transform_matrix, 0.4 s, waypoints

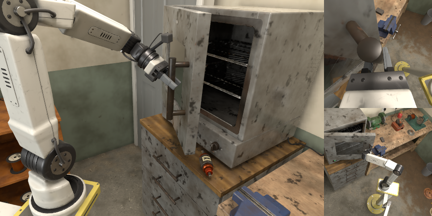R 377 -252 379, -18 -80 -57, -98 22 0, 22. Camera -247 -339 610, 88 17 -45, 21 -98 3
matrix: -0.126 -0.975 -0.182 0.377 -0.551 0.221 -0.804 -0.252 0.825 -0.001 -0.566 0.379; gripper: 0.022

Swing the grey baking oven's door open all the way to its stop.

matrix: -0.185 -0.945 -0.270 0.368 -0.545 0.328 -0.772 -0.153 0.818 0.004 -0.575 0.379; gripper: 0.000
